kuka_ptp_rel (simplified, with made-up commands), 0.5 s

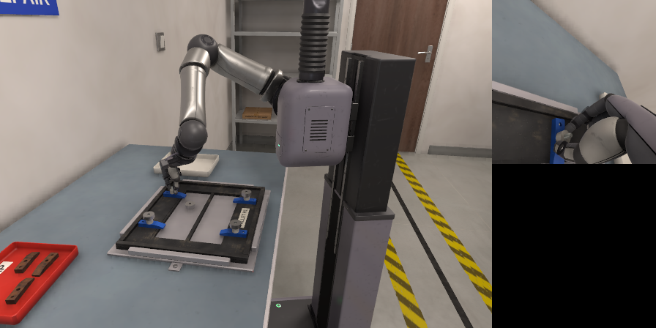R joints 121 8 54 115 88 83 -30, 417 -8 32, 0 0 -100, 63 -78 0, 8, tips 13 25 104, 13 52 105, 6 38 53, -8 36 48. Torso joints 706. Base. Camera 289 825 458, -8 -91 -40, -100 9 0

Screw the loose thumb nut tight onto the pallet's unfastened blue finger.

PTP_REL {A1 2.80, A2 1.38, A3 2.10, A4 0.94, A5 2.28, A6 1.36, A7 -2.35}
GRIP(21.3)
SET_thumb({thumb_x -0.1, thumb_y -8.3, thumb_z 0.0})
SET_index({index_x 0.0, index_y 9.3, index_z 0.0})
SET_middle({middle_x -0.5, middle_y -1.8, middle_z 7.5})
SET_ring({ring_x 0.0, ring_y -1.5, ring_z 6.0})
